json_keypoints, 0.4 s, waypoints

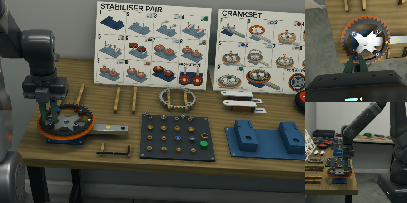R 411 -59 90, 0 0 -100, -11 -99 0, 17. Base. Camera -441 -231 737, 81 -11 -57, -10 -99 5
{"arm": {"points": [411.6, -58.4, 209.6, 413.5, -40.2, 89.6, 409.3, -77.0, 89.6]}, "base": [0.0, 0.0, 0.000]}

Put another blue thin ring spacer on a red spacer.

{"arm": {"points": [411.7, -59.2, 207.7, 413.5, -43.2, 87.7, 409.9, -75.2, 87.6]}, "base": [0.2, 0.2, 0.000]}
